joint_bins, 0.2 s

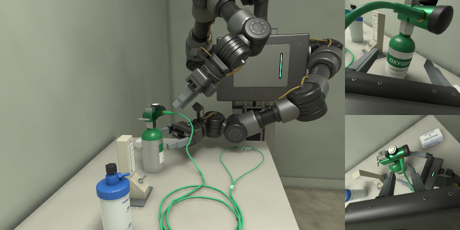R joints 132 -8 -147 95 -81 34 87, 527 -268 1050, -2 -71 -70, -95 24 -21, 34. L joints 71 -19 -115 74 31 -46 -104, 531 -331 937, 68 -74 -5, -74 -68 0, 110. Torso joints 669. Camera 1290 -132 1229, -94 -20 -26, -19 98 -4

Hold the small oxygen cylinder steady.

128 127 128 127 128 128 128 80 126 122 130 108 123 140 134 255 128
